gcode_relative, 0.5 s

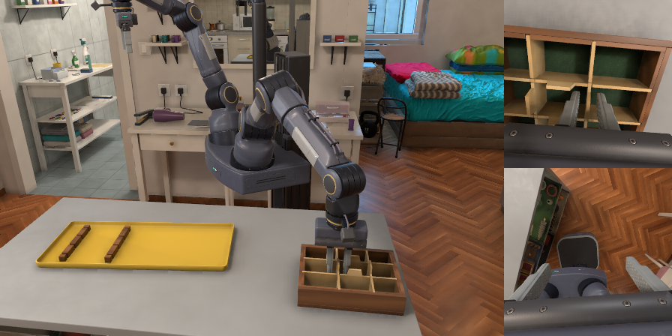R 420 -148 464, 0 0 -100, 0 -100 0, 110. L 90 773 46, -1 0 -100, 87 -49 0, 24. Base. Camera 551 1450 634, -32 -86 -38, -93 36 -2

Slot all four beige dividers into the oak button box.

T2 G91 G1 X-0.3 Y-1.1 Z28.1
